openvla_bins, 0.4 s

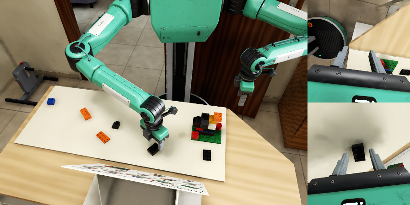R 7 165 965, 6 68 73, 68 50 -53, 52. L 383 -18 1038, 5 69 73, -20 72 -66, 52. Base. Camera 877, -5 -68 -73

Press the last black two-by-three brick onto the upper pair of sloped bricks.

126 128 128 128 128 128 120 128 128 128 128 128 128 120 128 128 128
